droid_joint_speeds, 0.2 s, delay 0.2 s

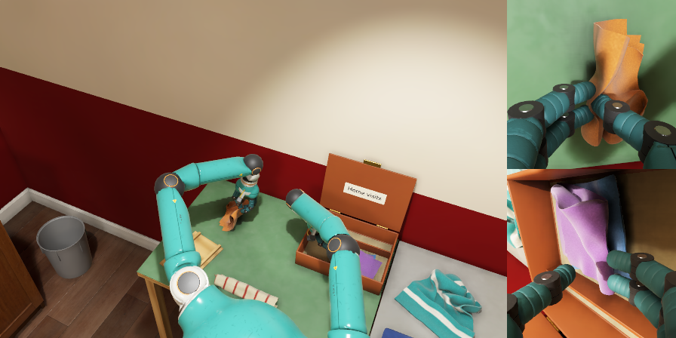R joints 141 10 -113 47 99 -108 -40, 592 -33 76, 10 -71 -69, -7 69 -72, 26, tips 0 -22 145, 12 21 146, -12 21 146. L joints 138 80 -104 91 -79 88 131, 568 348 87, -1 17 -98, -9 98 17, 0, tips 0 8 147, 12 -5 148, -12 -5 148. Torso joints 298. Base. Camera -437 -284 1336, 65 38 -66, 51 -86 0

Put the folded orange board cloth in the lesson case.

[0.00, 0.00, 0.00, -0.01, 0.00, 0.00, 0.00, 0.79, 0.000, 0.000, 0.000, 0.000, 0.000, 0.000, 0.000, 0.000, 0.000, 0.11, 0.10, 0.14, -0.14, 0.17, 0.20, -0.18, 1.00, 0.000, 0.000, 0.000, 0.000, 0.000, 0.000, 0.000, 0.000, 0.000, 0.000, 0.000, 0.000, 0.00]
